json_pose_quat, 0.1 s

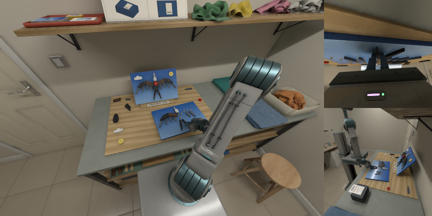R 404 -172 871, 67 25 -70, -36 93 0, 12. Base. Head -14 47. Camera 0 130 1543, 66 -17 -73, -25 -97 0
{"arm": {"position": [0.404, -0.172, 0.871], "rotation": [0.383, -0.169, 0.906, 0.069], "gripper": 0.012}, "base": [0.000, 0.000, 0.000], "head": [-0.253, 0.821]}

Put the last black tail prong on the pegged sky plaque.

{"arm": {"position": [0.404, -0.172, 0.870], "rotation": [0.380, -0.170, 0.907, 0.070], "gripper": 0.000}, "head": [-0.252, 0.822]}
